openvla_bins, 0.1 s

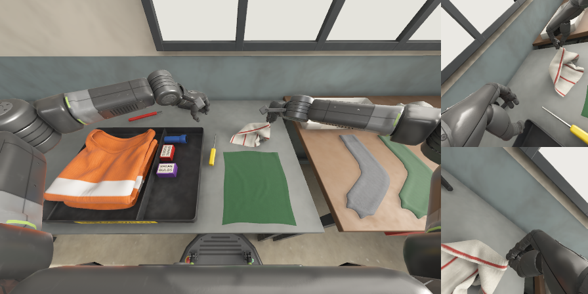R 228 -123 676, 0 45 89, 0 -89 45, 0, tips 15 42 124, 26 50 126, 5 42 122, -10 43 56, -22 42 51. L -81 -132 611, 5 52 85, -50 75 -43, 34, tips 15 -22 124, 24 -71 125, 6 -71 125, -10 -41 66, -22 -39 59. Base. Head 0 50. Camera 559, 0 -60 -80

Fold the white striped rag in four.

128 127 128 128 128 128 2 128 128 128 128 128 128 128 128 128 128 128 128 128 128 128 131 129 128 128 128 128 91 128 128 128 128 128 128 128 128 128 128 128 128 128 128 128 128 128 128 128 128
